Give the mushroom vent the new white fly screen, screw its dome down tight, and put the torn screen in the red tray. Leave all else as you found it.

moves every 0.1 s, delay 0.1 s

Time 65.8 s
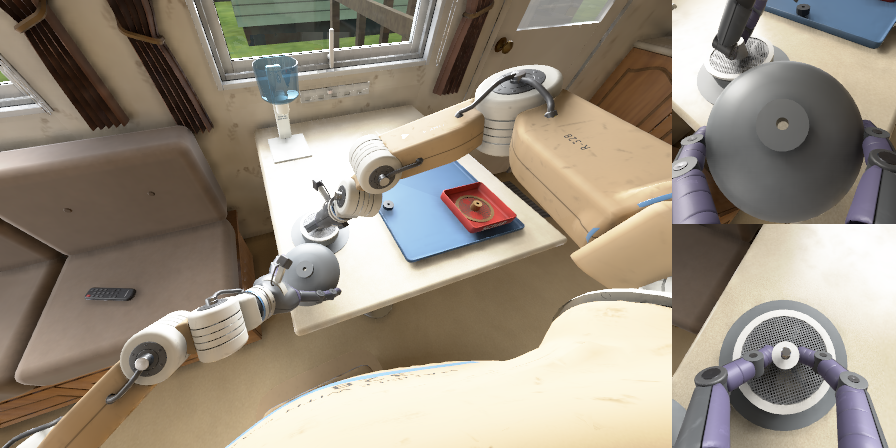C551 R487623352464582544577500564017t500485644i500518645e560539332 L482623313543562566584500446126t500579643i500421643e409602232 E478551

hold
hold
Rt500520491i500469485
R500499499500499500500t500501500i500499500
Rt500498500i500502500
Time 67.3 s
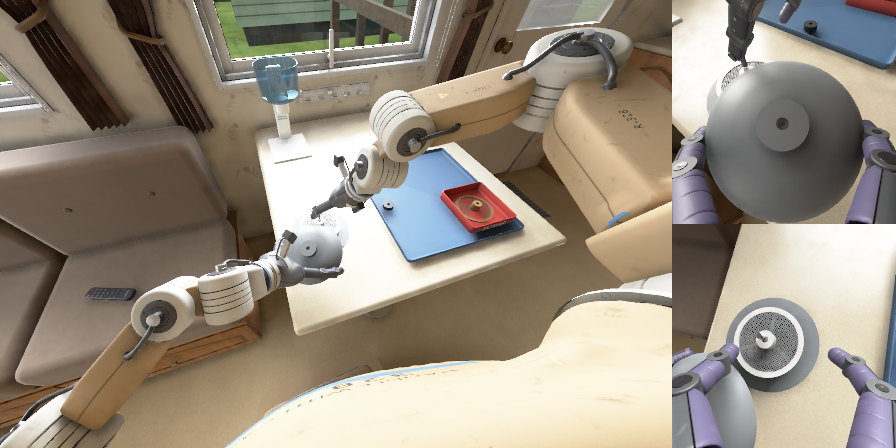C551 R499609352469587538590514541091t500446646i500553646e569529331 L484618325543562566584500446126t500579643i500421643e413599242 E478551

R537499522476543505500 L504490533e510483528
R536502521477546503500 L503493535497500502500e514476534
R534504520478546501500 L503496535492500505500
R535507520480547499500e491500502 L503498531489500508500
R536509520482548497500e482494502 L503500526488500509500
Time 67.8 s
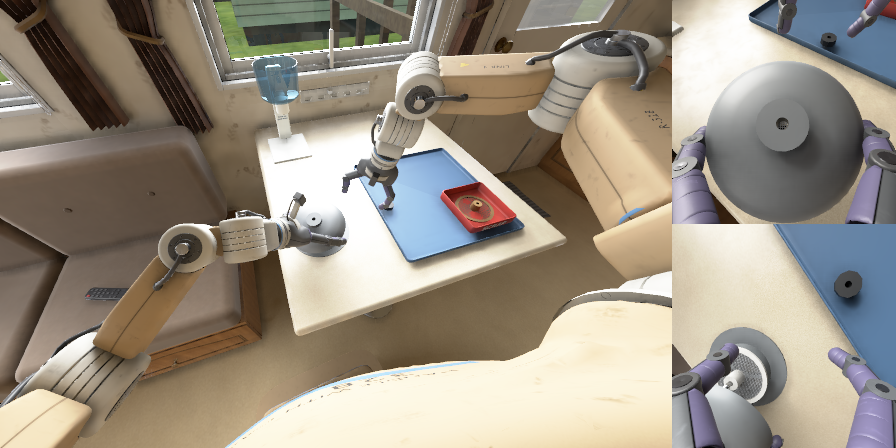C551 R518611363485597518588522458091t500446646i500554646e577529330 L486615343540568561584500445126t500579643i500421643e421589257 E478551

R538511522485546495500e478497503 L502502519490500507500
R537512522488540494500 L501504512493499504500
R532512518492530495500 L500504508496499503500
R523509512496518496500 L500504506498500502500e506485508
R513504506499508498500
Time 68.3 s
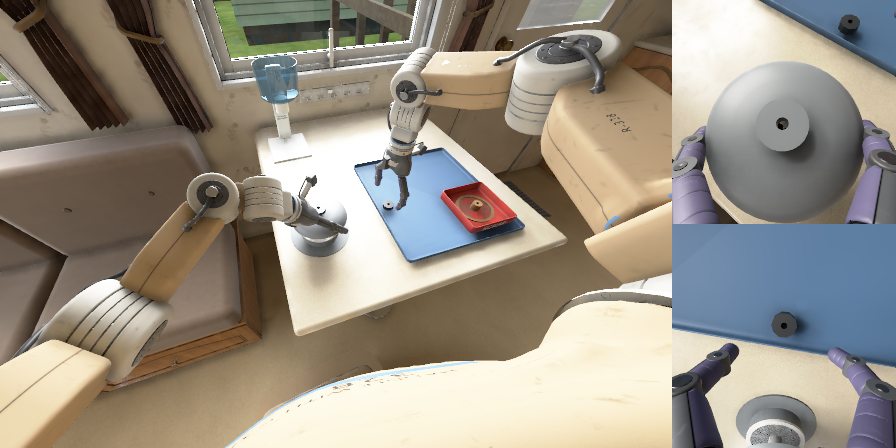C551 R537617374498600500541501409091t500446646i500554646e568530331 L486618351533580551584500446126t500579643i500421643e431574269 E478551

R504500501
L499498498
hold
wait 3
R499499497 L500498497
hold
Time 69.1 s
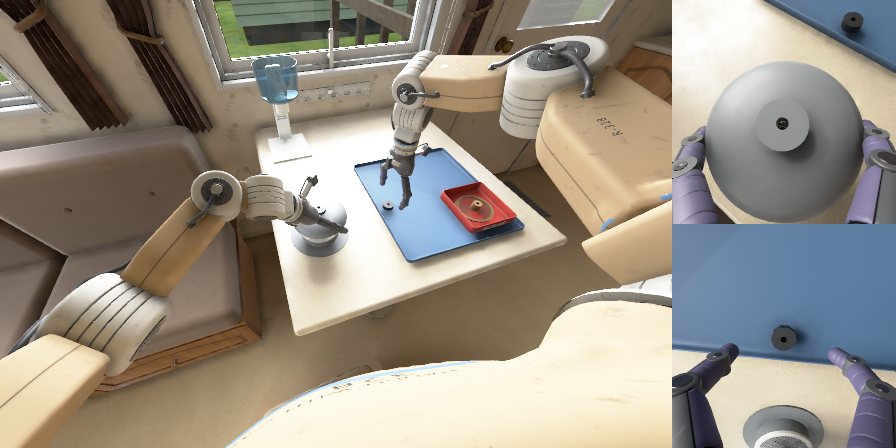C551 R539618375500600500537500407091t500446646i500554646e566531331 L486619352533580550584500445126t500579643i500421643e432572270 E478551

hold
hold
R500503497t500515500i500487500 L498498499
R500509497 L497499499
R499515498i500488500 L497501498
R499517498i500488500 L499502498
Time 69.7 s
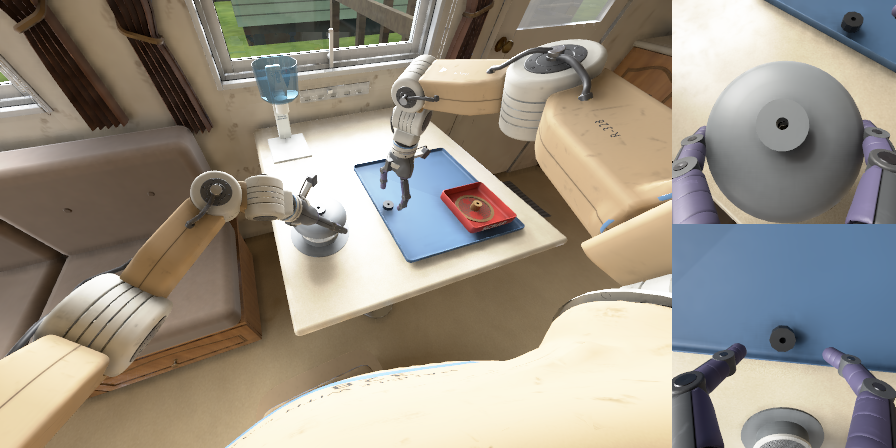C551 R539621375499600500538500407072t500457646i500545646e566533331 L486619352533580550584500445126t500579643i500421643e432572270 E478551

R500517498i500488500 L499503498
R500514498t500503500i500488500 L500503498
R500509498t500511500i500488500 L499504498
R499505498t500512500i500488500 L499504498
Rt500512500i500489500 L499507498
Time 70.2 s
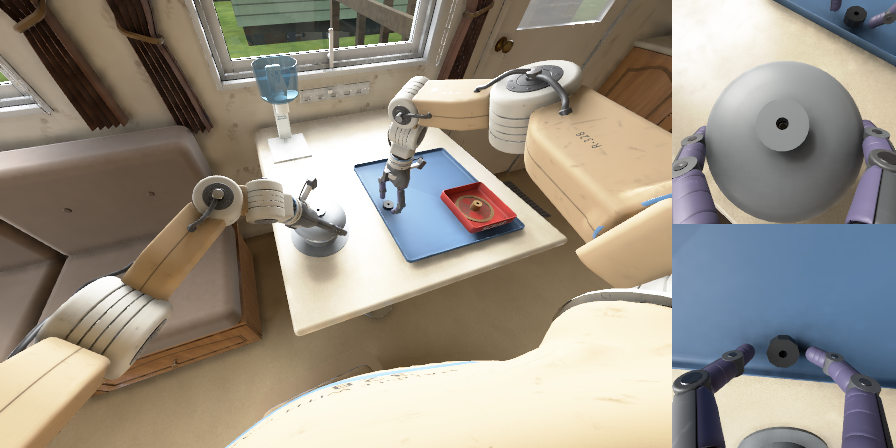C551 R538629375500600500538500407048t500464646i500529647e565538332 L486621351533580550584500445126t500579643i500421643e431573270 E478551

Rt500512500i500495500 L500510498
Rt500505500i500496500 L499512498
Rt500507498i500488496 L499512498
Rt500521490i500464482 L499508499
Rt500535481i500450465 L500503499
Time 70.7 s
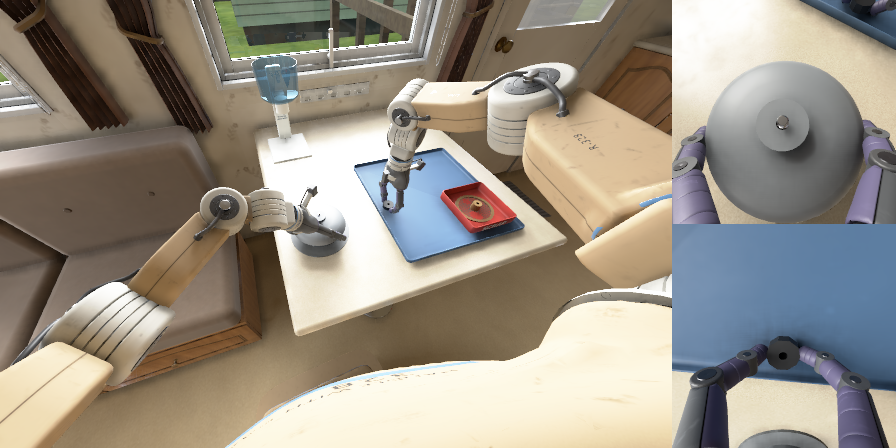C551 R538630375500600500538500407028t500476647i500521647e565538332 L486627351532580550584500445126t500579643i500421643e432575268 E478551

Rt500537478i500449461
Rt500539477i500447459
Ri500447458
hold
R500497497 L499500498t500465508i500560506
R500491497500499500500 Lt500489504i500520506
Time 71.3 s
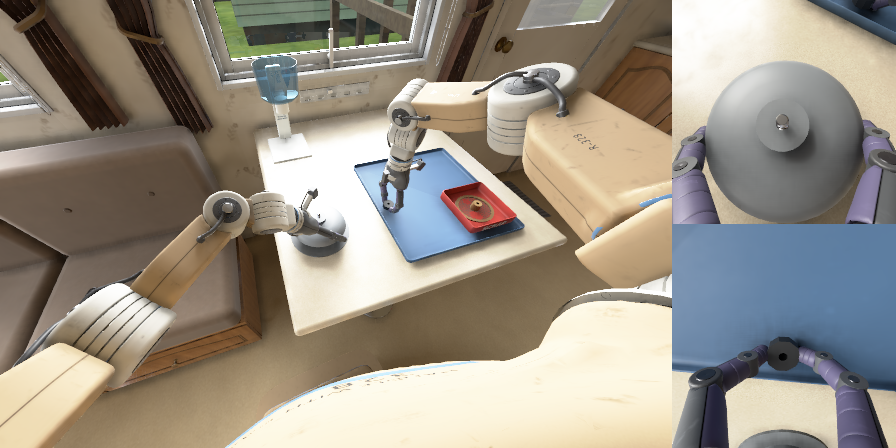C551 R538630375499600500538500407024t500478645i500519646e565538332 L486628352533580551584500445126t500579643i500421643e432576268 E478551

R500482498500496500500 L499499497500499500500t500501500i500499500
R496468496500485500500 L497499495501499499500t500503499i500497498
R491458494500473500500 L496499493503500498500t500504499i500496497
R483455490500461499500 L493498490504501497500t500515489i500484489
R474459487500453499500 L493498488505500496500t500512490i500485490
